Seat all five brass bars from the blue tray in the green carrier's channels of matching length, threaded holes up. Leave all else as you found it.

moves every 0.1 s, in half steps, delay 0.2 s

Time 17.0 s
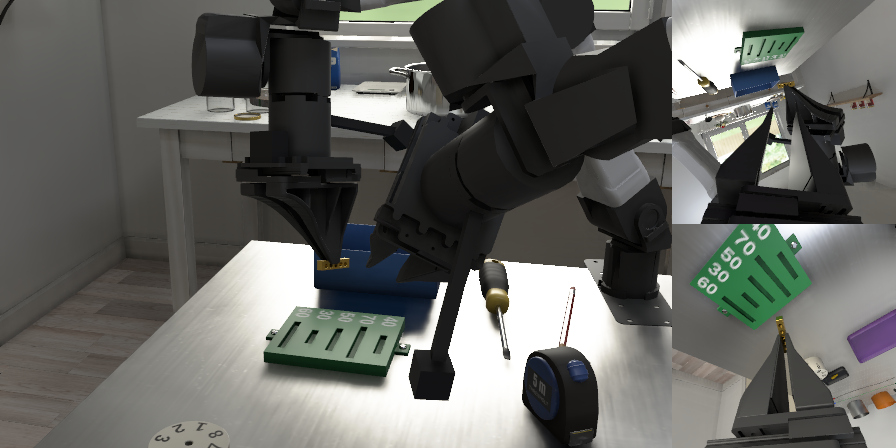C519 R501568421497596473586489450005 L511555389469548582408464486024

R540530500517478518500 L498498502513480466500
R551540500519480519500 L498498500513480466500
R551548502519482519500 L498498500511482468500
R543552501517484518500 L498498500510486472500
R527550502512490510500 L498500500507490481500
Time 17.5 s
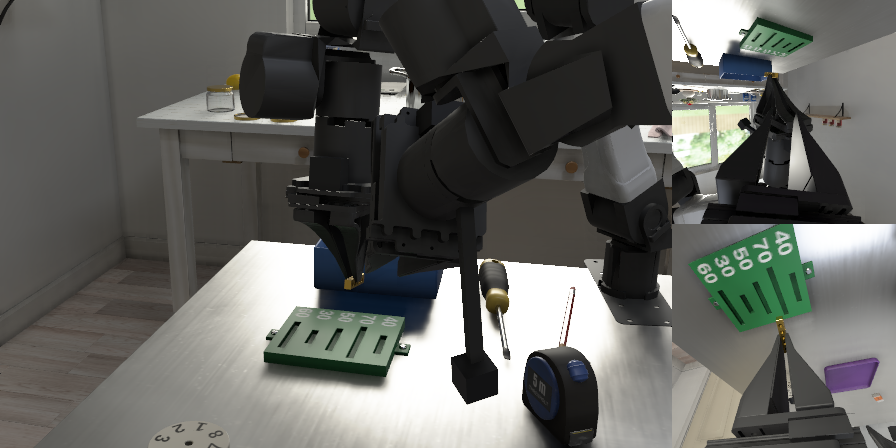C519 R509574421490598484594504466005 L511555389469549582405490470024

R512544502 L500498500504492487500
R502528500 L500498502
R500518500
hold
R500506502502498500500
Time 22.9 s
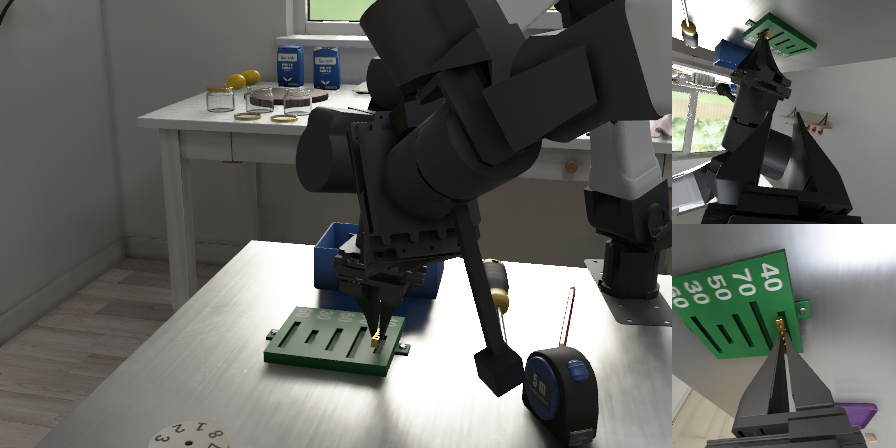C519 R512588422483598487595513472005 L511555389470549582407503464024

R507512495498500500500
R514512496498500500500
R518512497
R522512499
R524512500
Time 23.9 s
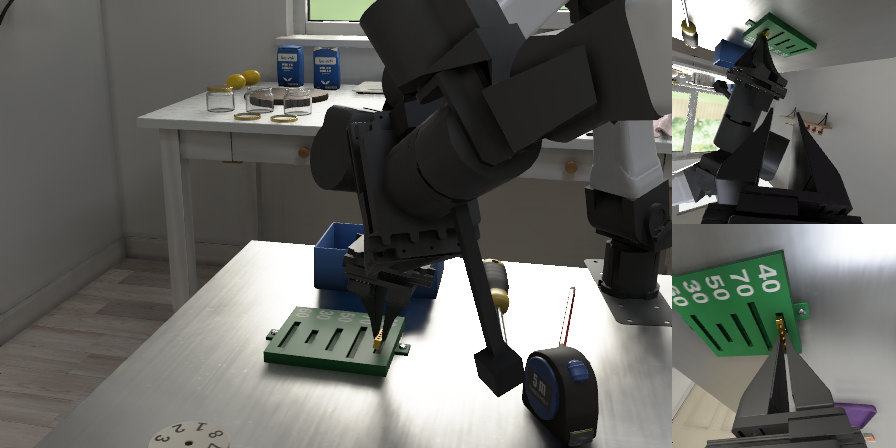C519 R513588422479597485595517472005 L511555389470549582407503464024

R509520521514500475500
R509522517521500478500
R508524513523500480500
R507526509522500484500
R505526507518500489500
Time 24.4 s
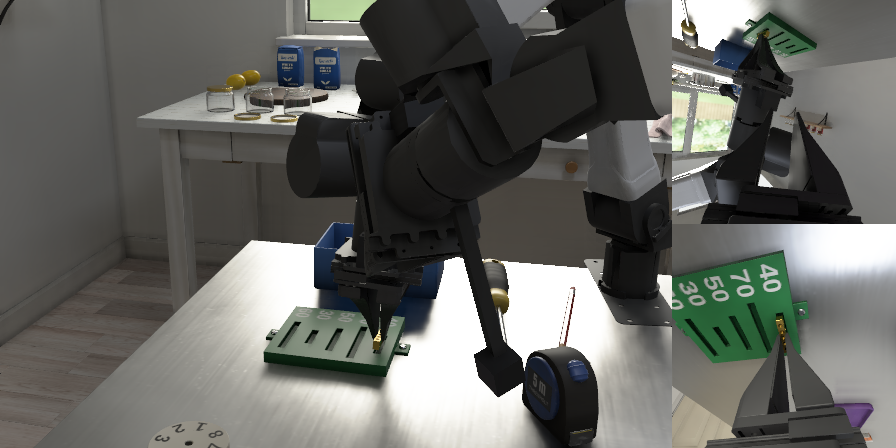C519 R513589422492599491596506474005 L511555389470549582407503464024

R505526503
R504524501
R502524502
hold
hold
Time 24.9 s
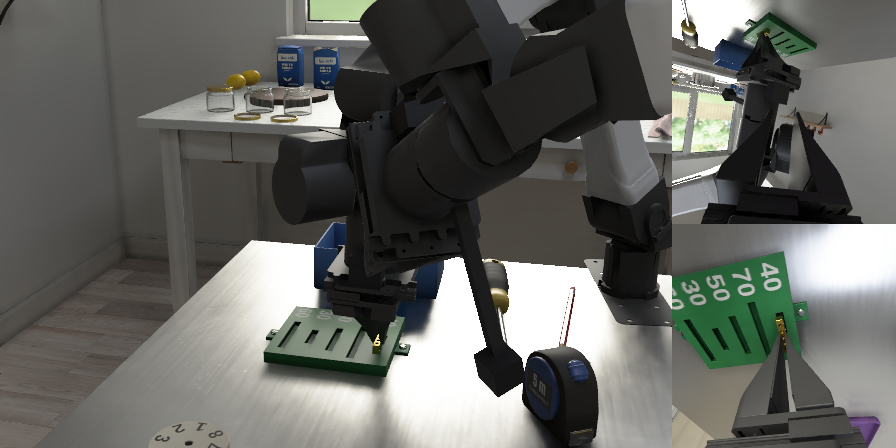C519 R513589421495600498597505475005 L511555389470549582407503464024

R502506500498502502500
R500492500493502507500
R498482500486502512500
R498476498482502517500
R493474497482502517500
R493478497486502514500
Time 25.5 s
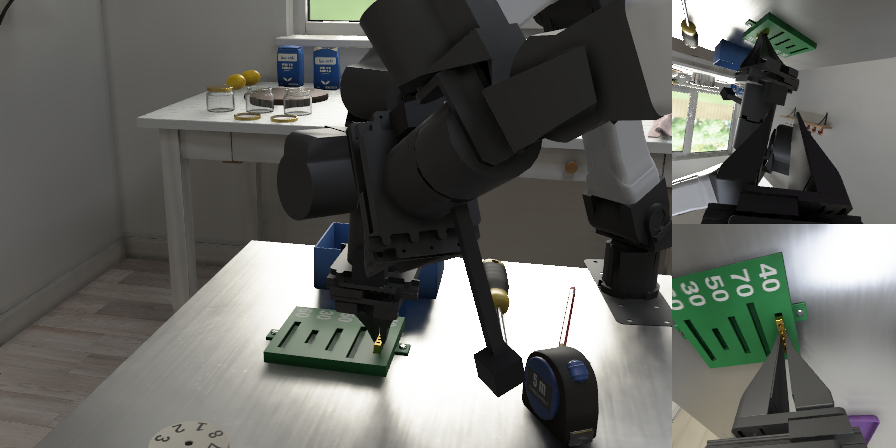C519 R513588421491599493596507473005 L511555389470549582407503464024

hold
hold
hold
R500510502
R500520502500500500500
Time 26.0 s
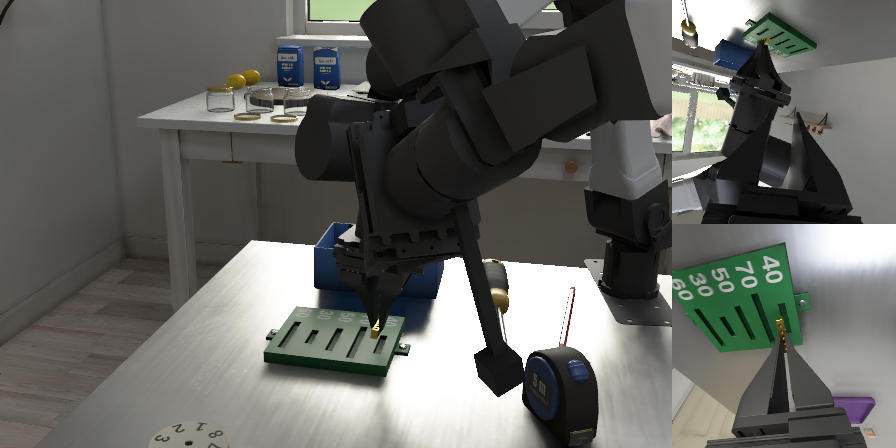C519 R512585421483598487595513472005 L511555389470549582407503464024

R500524502
R500522502
R500520502
R502518502
R506516499500498500500
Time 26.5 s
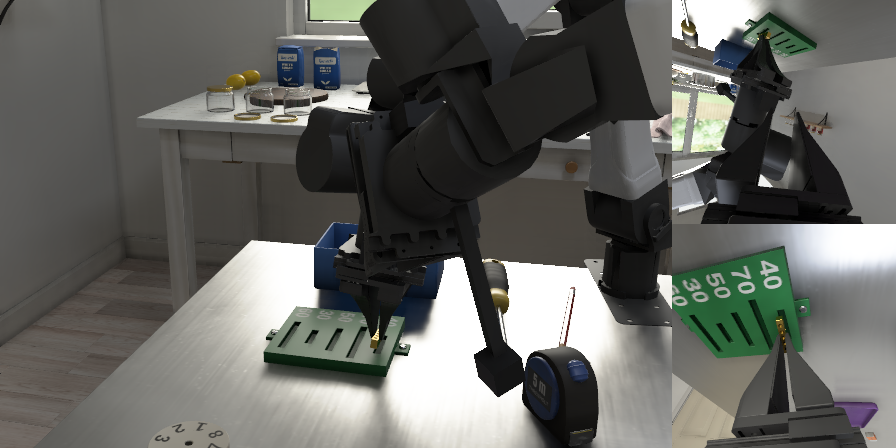C519 R512588421483598486595513472005 L511555389470549582407503464024

R512512496
R516512497
R520514499500500498500
R522514501
R525514502
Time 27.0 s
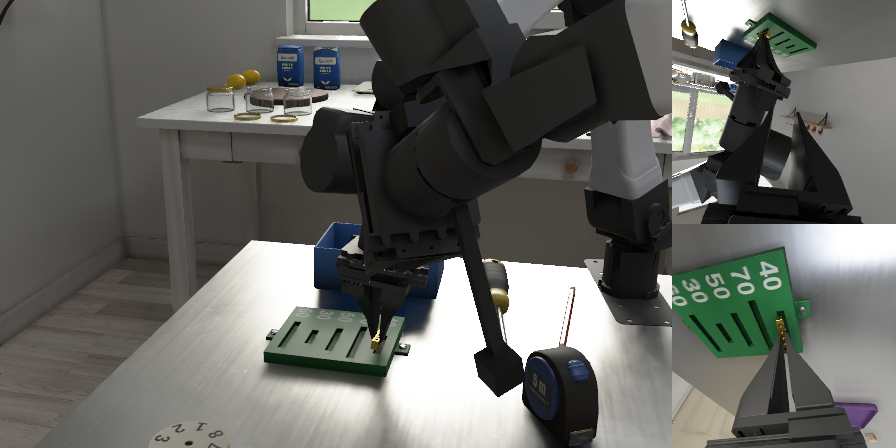C519 R513588421480597486595516472005 L511555389470549582407503464024

R524516510
R521516517
R518520522503500483500
R516522524504500477500
R512522524510500474500
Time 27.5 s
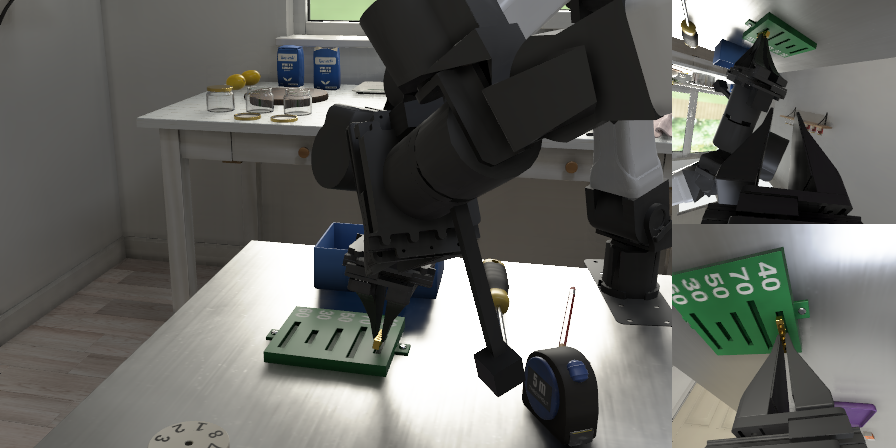C519 R513588421479596484595516473005 L511555389470549582407503464024

R510524525516500475500
R509526521523500476500
R510526515525500480500
R508528511524502484500
R506528509518502487500
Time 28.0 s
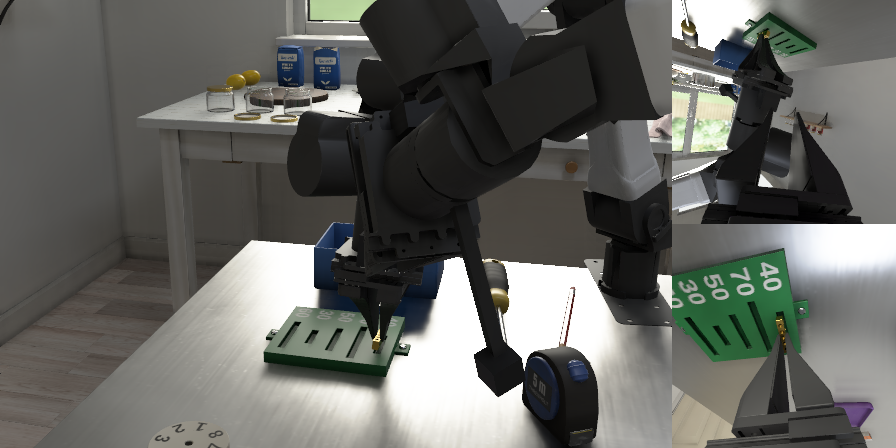C519 R513588421491599490596506474005 L511555389470549582407503464024

R505526505
R505526503509500493500
hold
hold
R501510504494502503500
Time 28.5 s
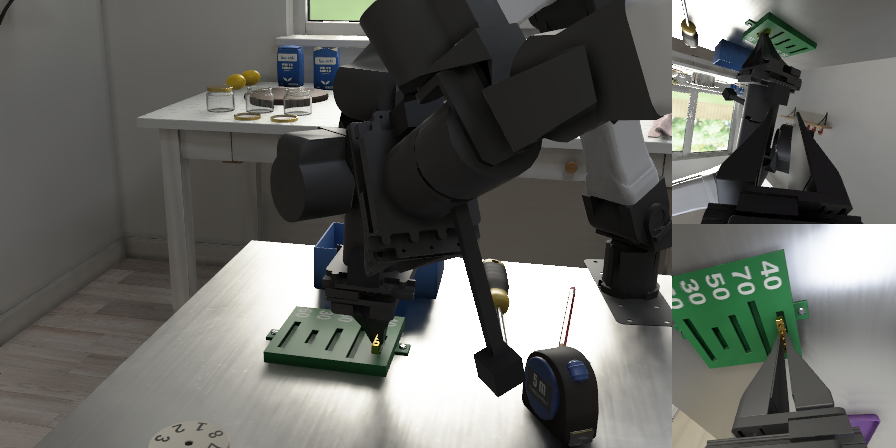C519 R513589421495600497597505474005 L511555389470549582407503464024

R500500502486502512500
R500496502481502519500
R502496502483502519500
R508500499
R514502496495500505500
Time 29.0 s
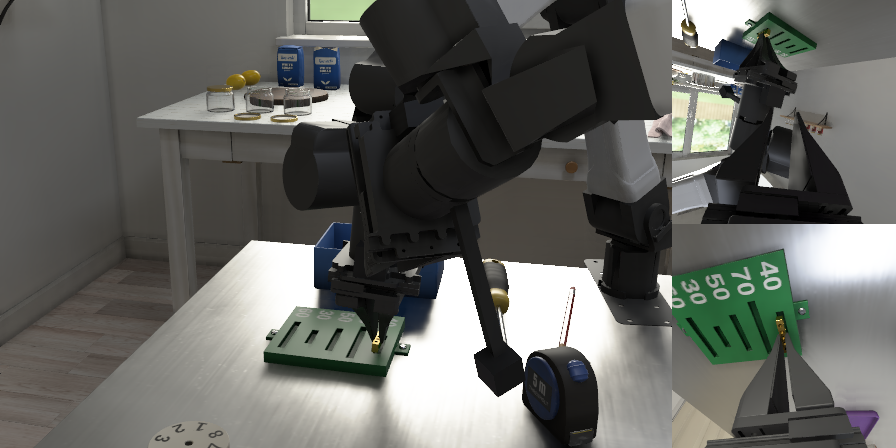C519 R513588421486598489596511473005 L511555389470549582407503464024

R518504497
R520506497
R510508498
R502510502
R501510504
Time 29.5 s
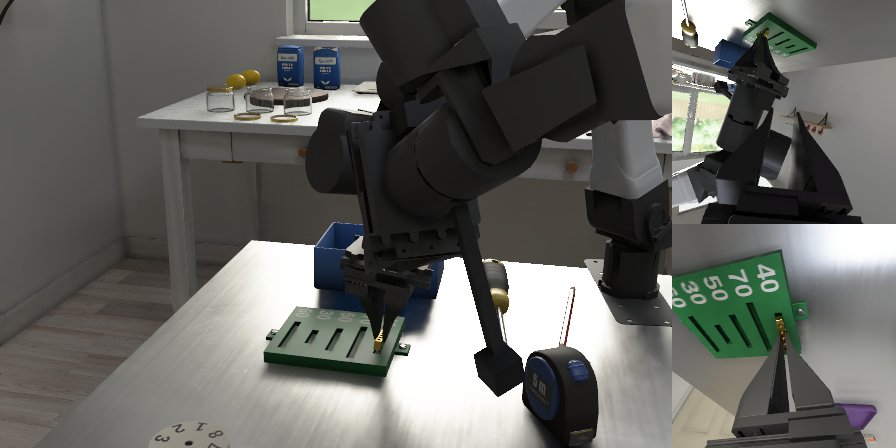C519 R513588421480597486595515472005 L511555389470549582407503464024

R503508504
R503504508499500494500
R506502513498500490500
R507502517500500490500
R507502517501500492500
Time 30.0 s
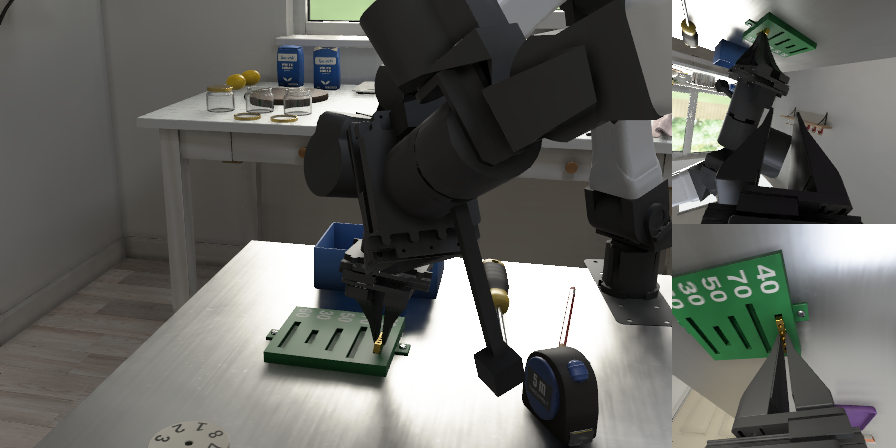C519 R513589422482597485595513472005 L511555389470549582407503464024

R509504521501498492500
R510504525
hold
hold
R509508519515502492500
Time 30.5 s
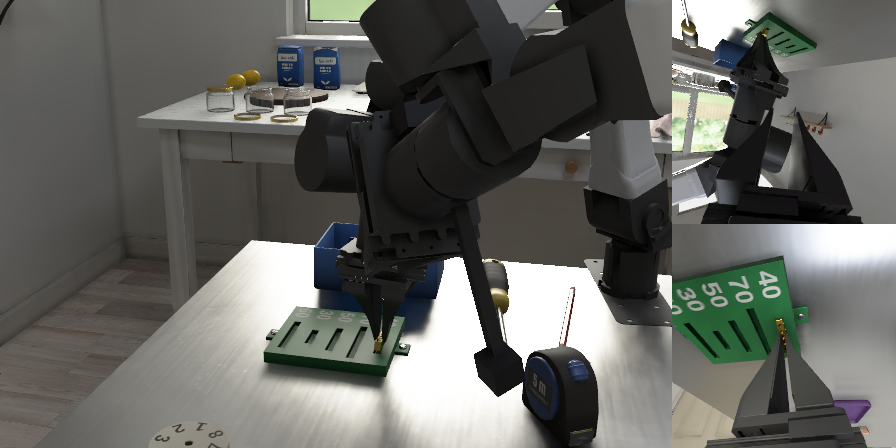C519 R513589423486597481596509474005 L511555389470549582407503464024

R508512515522502486500
R506514511526502484500
R504516512526502484500
R502516510522502488500
R501516508519502491500
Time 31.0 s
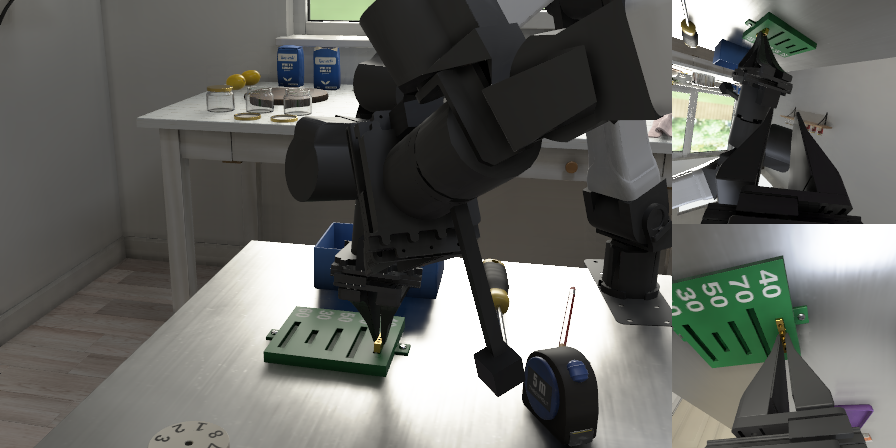C519 R513590422493599491596505474005 L511555389470549582407503464024

R501516506
R501514504
R498514500
R498514498
hold
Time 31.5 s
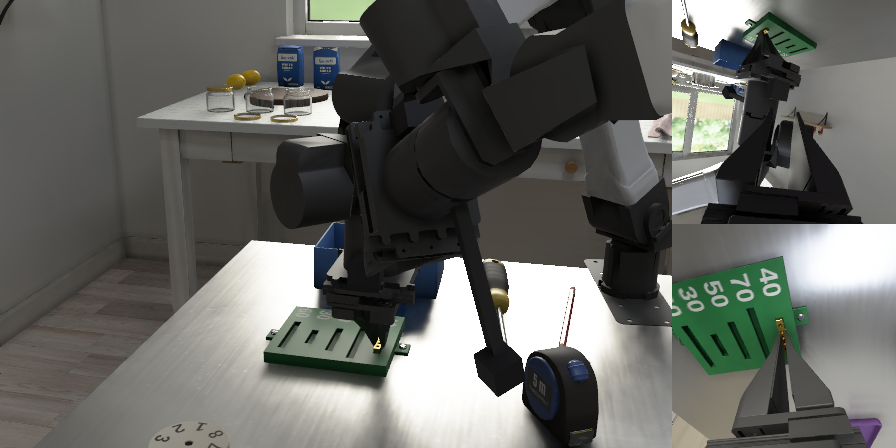C519 R513590422496600497596503474005 L511555389470549582407503464024

hold
R500512500502500500514
R500510500
hold
R504508497
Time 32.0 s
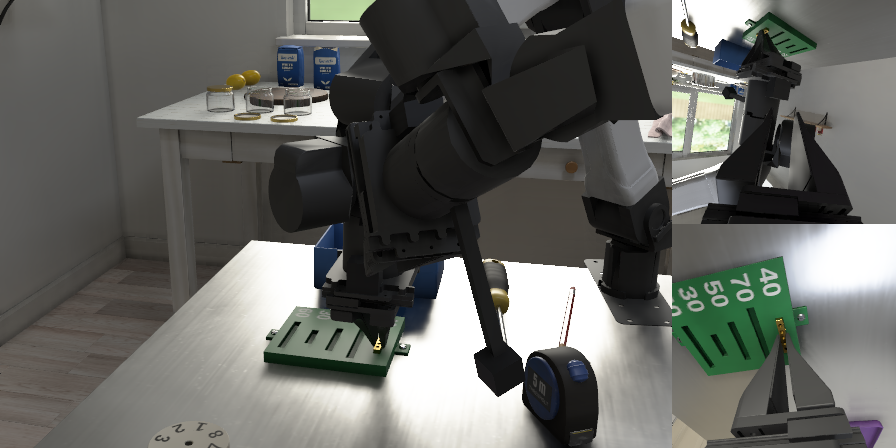C519 R513590422495600499596504474019 L511555389470549582407503464024

R504492497500502498500
R502472498498504500500
R498450498498516500500
R496436501498530502500
R496436511496540503500
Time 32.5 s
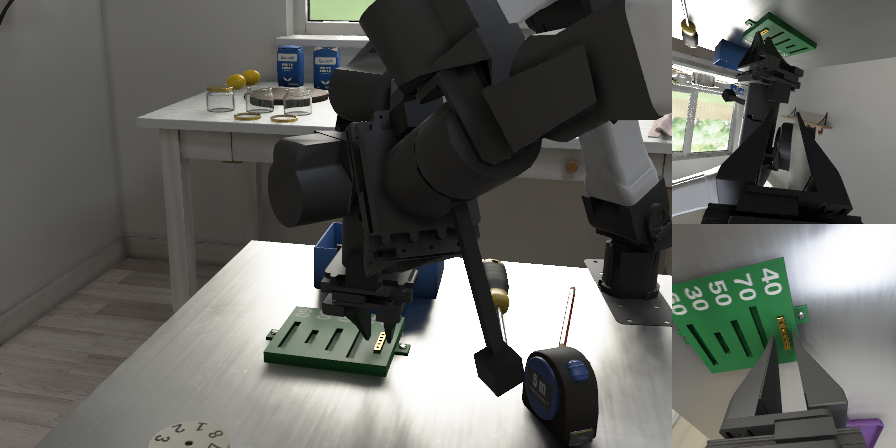C519 R513585422496600499595503468019 L511555389470549582407503464024

R498452525498544502500
R502470540500544500500
R506486548500544500500
R504492552500544502500
R505496556500542502500
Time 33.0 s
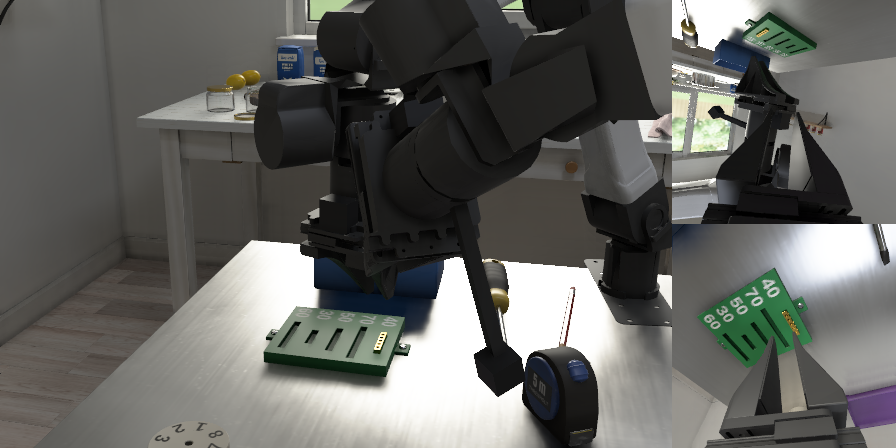C519 R513578428496600500580503440019 L511555389470549582407503464024

R503498558500542502500
R503498560502544502500
R503498560502544502500
R503498560502544502500
R505498558502544502500
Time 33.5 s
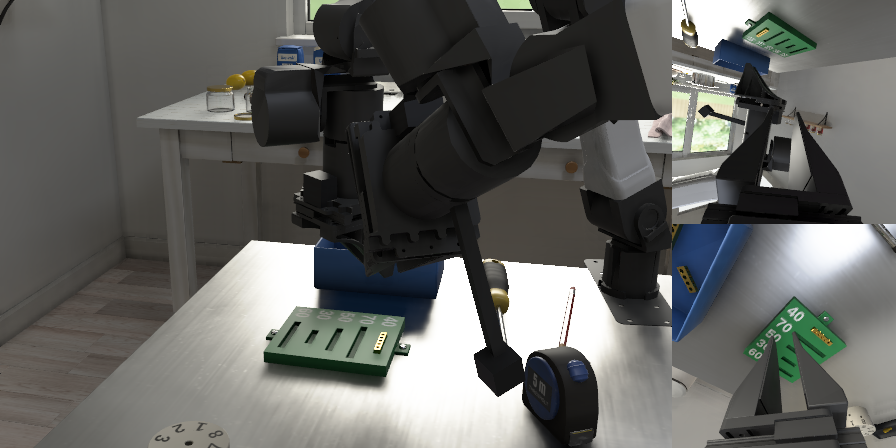C519 R514577442495600503555505416019 L511555389470549582407503464024

R505498558502544502500
R505498556500544502500
R505500556500542502500
R507500556502542502500
R507500558502544502500
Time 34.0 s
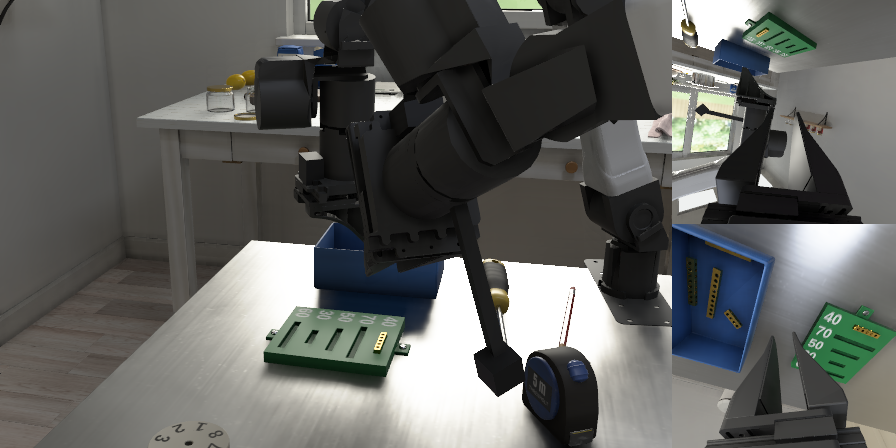C519 R515577455496600505523506403019 L511555389470549582407503464024

R505498556502544502500
R505496558502544502500
R507496558502544502500
R509496557502542502500
R508496549502538502500
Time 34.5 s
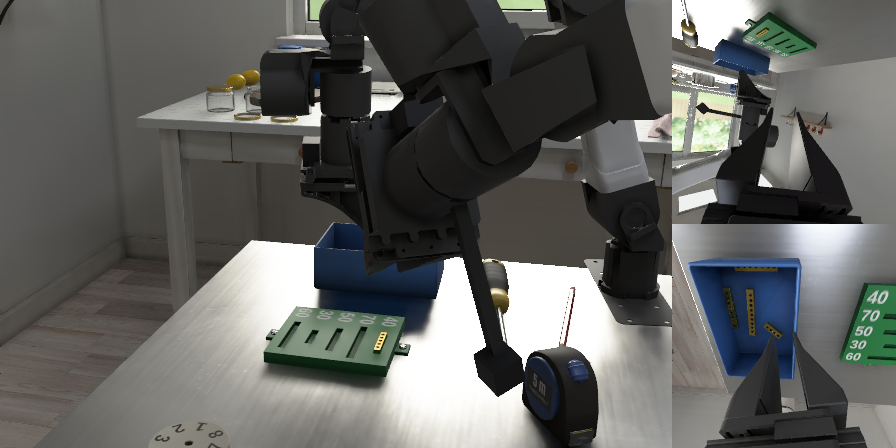C519 R516577468498600508488507401019 L511555389470549582407503464024

R507498541502532500500
R507498531502524500500
R503496522502516500500
hold
hold
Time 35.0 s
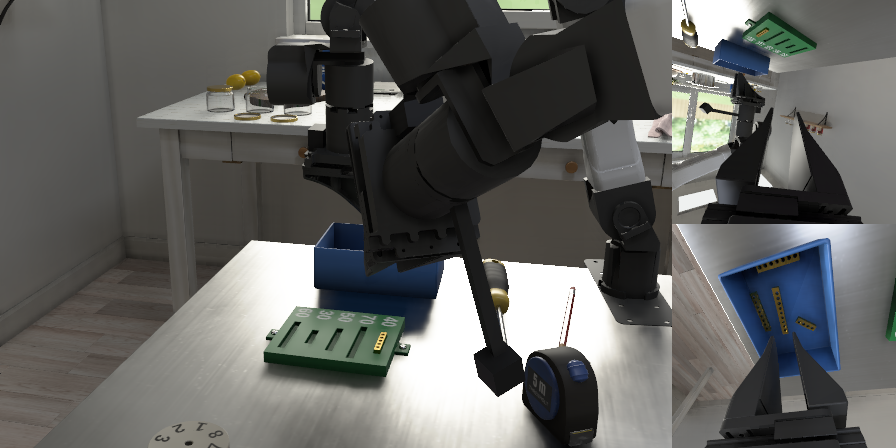C519 R517577477500600509465509407019 L511555389470549582407503464024

hold
R503512504
R505526505500498500500
R509546505
R509558507502498498500
R509558505502498498500
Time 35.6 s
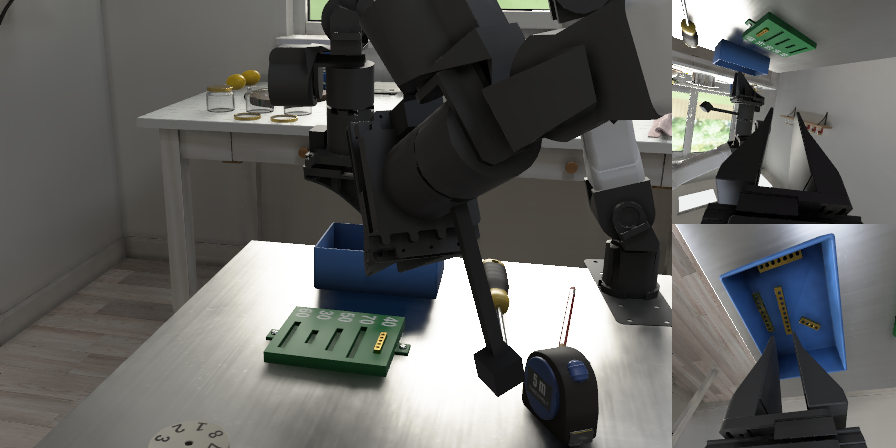C519 R518581478499600509466508406019 L511555389470549582407503464024

R507550503
R505538503
R503530504
R502522502
R502516502
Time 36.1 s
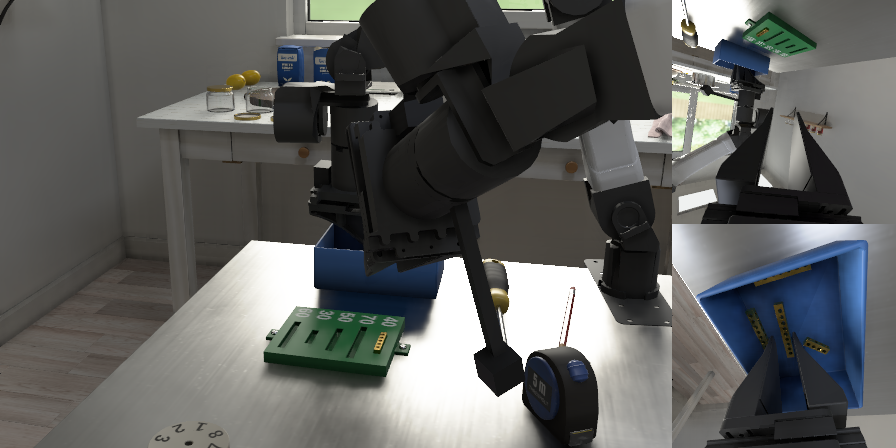C519 R518591478499600510467509406019 L511555389470549582407503464024

R503510504500500498500
hold
R502506502500500498481
hold
hold
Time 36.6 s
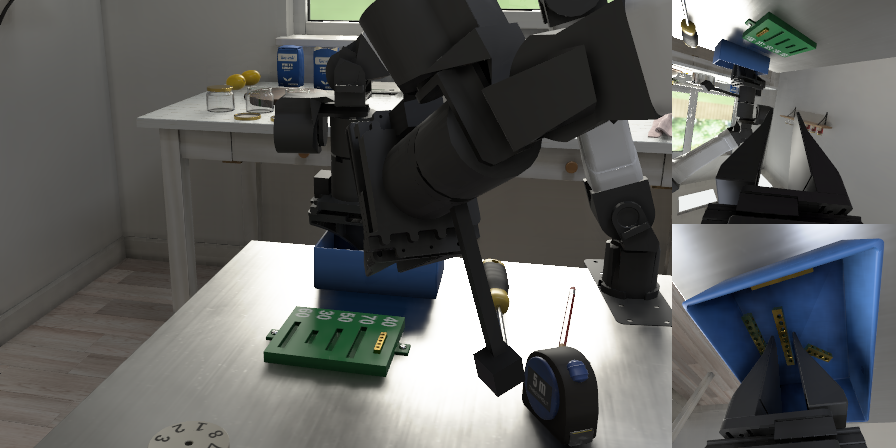C519 R519593478499600509467509406019 L511555389470549582407503464024

hold
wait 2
R500490502500500500500
R498472500500500502500
R496442499
R493418493496504503500
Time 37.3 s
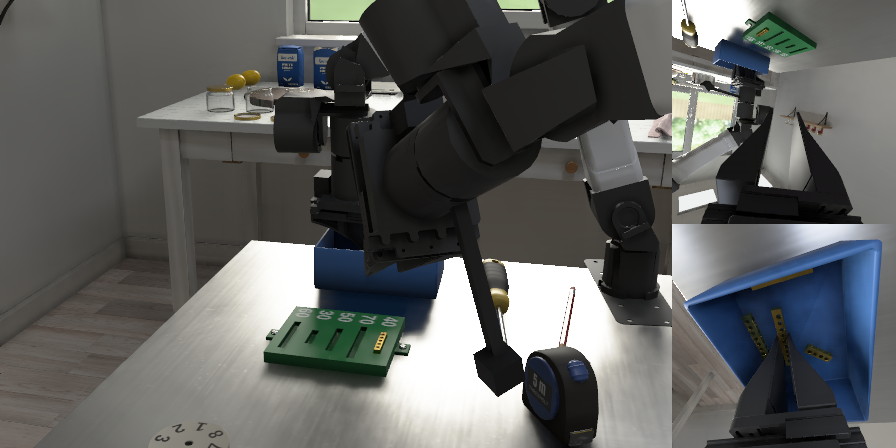C519 R519590478500600509467509406008 L511555389470549582407503464024

R489420469488512502500
R487440443480522499500
R484462428473526496500
R482476426473528494500
R482484426472530492500
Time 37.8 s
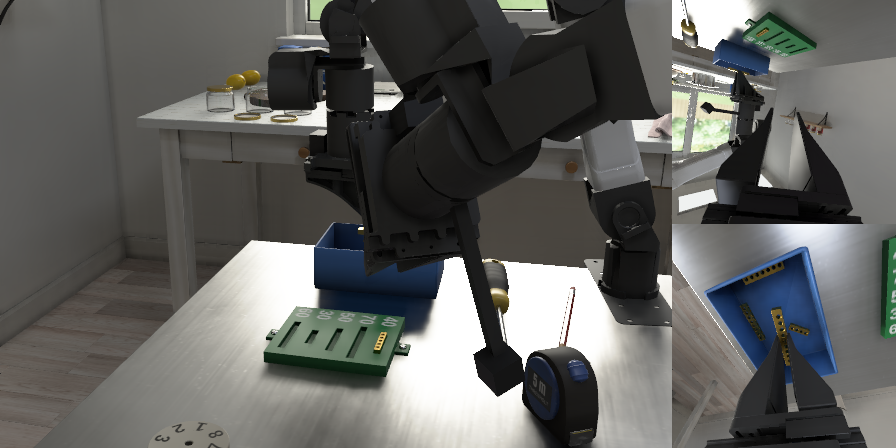C519 R516576468501600496455497411008 L511555389470549582407503464024

R484488426472530492500
R484490426474530490500
R484490426474530488500
R484490428475528484500
R484488428475528484500
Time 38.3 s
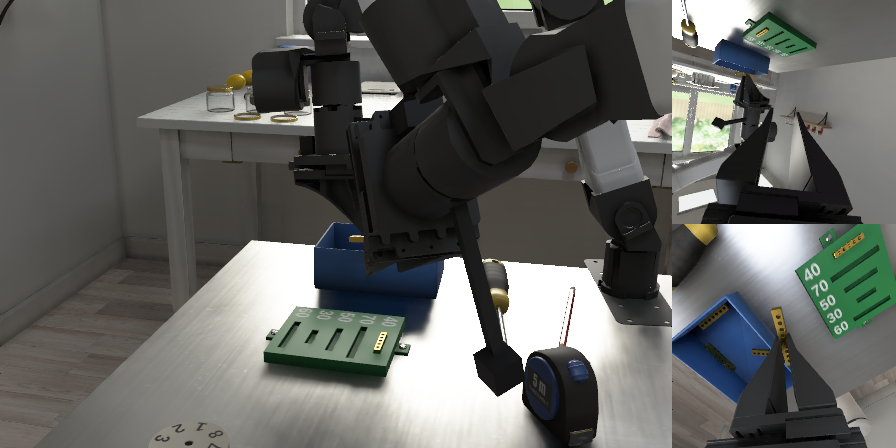C519 R513574452505597476436485425008 L511555389470549582407503464024

R485488430477528481500
R487488429476528479500
R487488431476528477500
R487488431478526477500 L498500502
R487486429478526475500 L499498516500500500500
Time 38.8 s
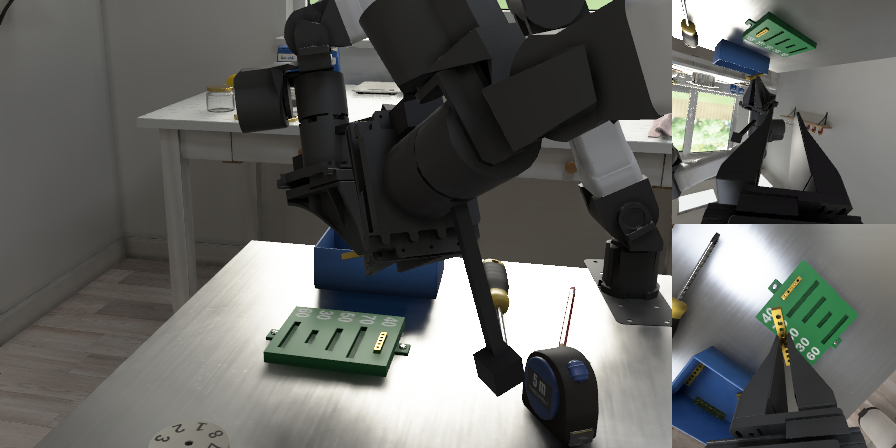C519 R509572435512589455417484447008 L511555389470549582407503464024

R487486429480524475500 L499498533500500502500
R487486431479524473500 L500500561
R487484433481522473500 L499504581502500502500
R495478440485516480500 L494508578
R500470451490510489500 L493512558
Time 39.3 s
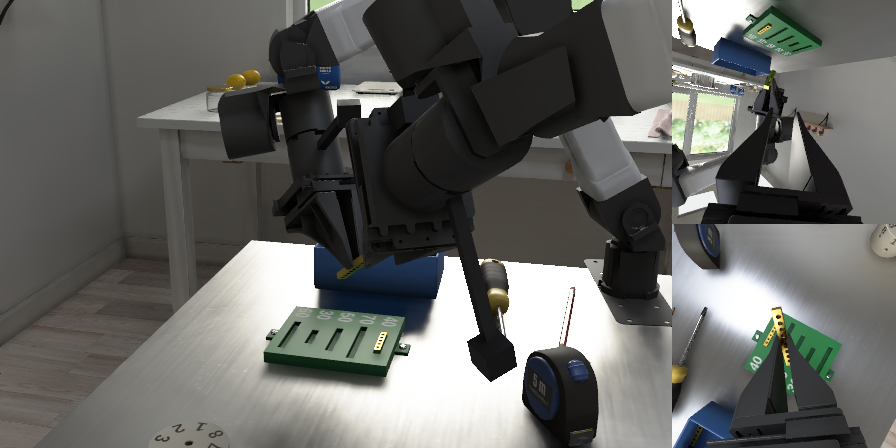C519 R506569419518578440406495465008 L511555401470548582407502464024

R505474467495506495500 L492510536
R503478479 L494506523
R502484489 L494502513
hold
hold
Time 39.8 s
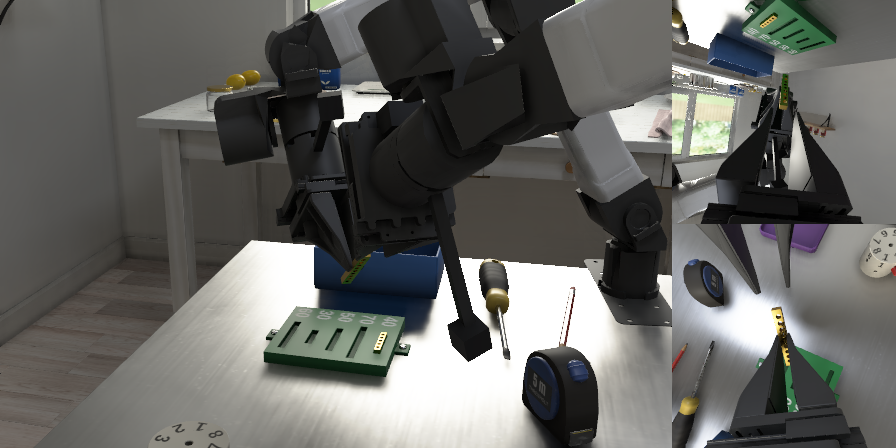C519 R507566414520575437405499469008 L510558407469548582407502464024

hold
L497504509
L496508513
L495512517502500502500
L495512519504500501500
L497510517
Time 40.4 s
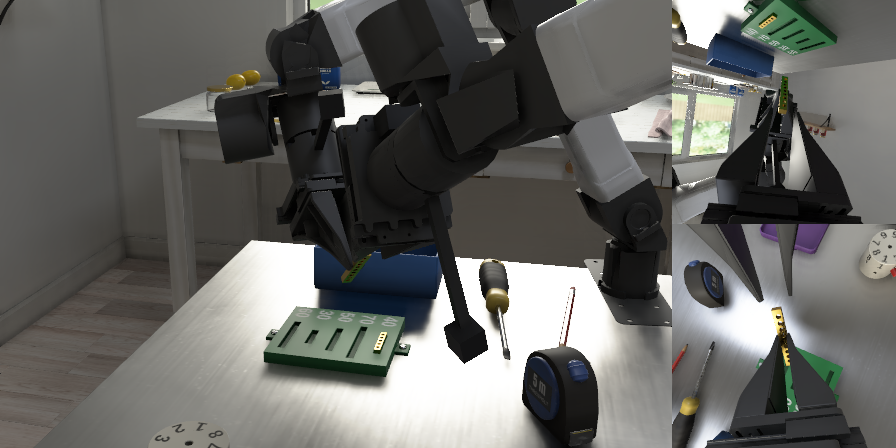C519 R507566414520575437405499469008 L509559408469548582407502464024

L498510511
L499510506500500500500
hold
hold
L502504500500500498476
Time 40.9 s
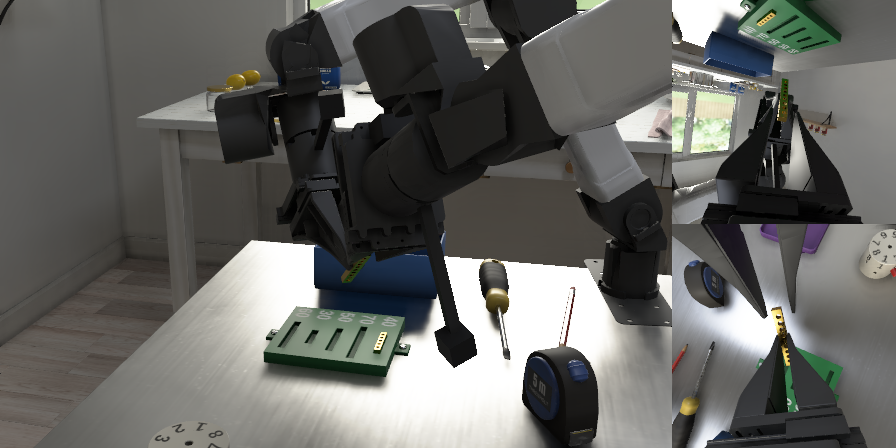C519 R507566414520575437405499469008 L508560411469546583407502464024

hold
hold
hold
R501490496498500500522
hold
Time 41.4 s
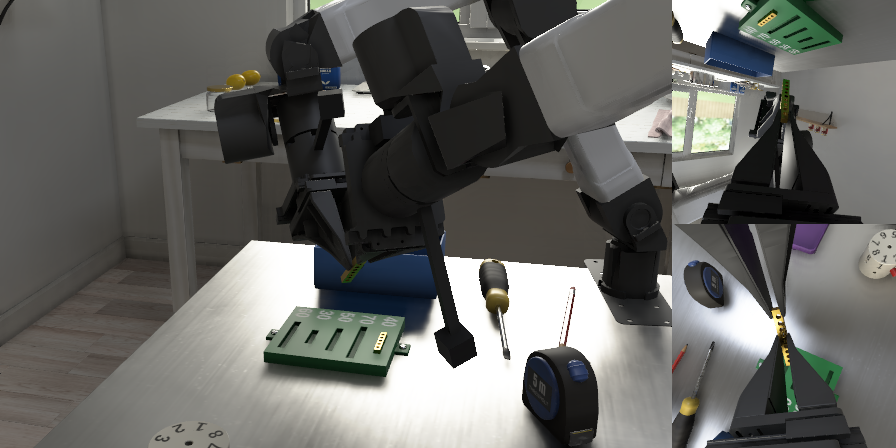C519 R507566414519575437405499469008 L509560411469546583406502465008

hold
hold
L500504500501498496500
R506498499504504501500 L500504500510484472500
R511504502510508498500 L502504502519470444500
